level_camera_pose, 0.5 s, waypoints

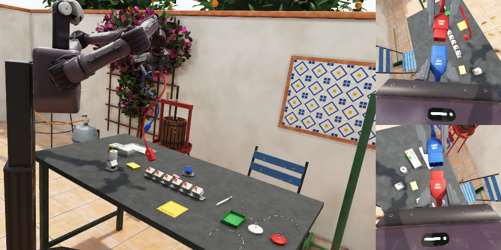R -153 110 1575, -1 85 53, 81 -31 50, 33. L -207 123 1665, 54 73 -42, -80 31 -51, 33. Base. Camera 660, 3 23 97, 99 -11 0
R462528644499585553581469550033 L448531666554573458420531449033 B500500500

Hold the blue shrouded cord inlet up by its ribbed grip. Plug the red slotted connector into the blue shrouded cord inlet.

R462528644499585553581470551000 L448531666554573459420531449000
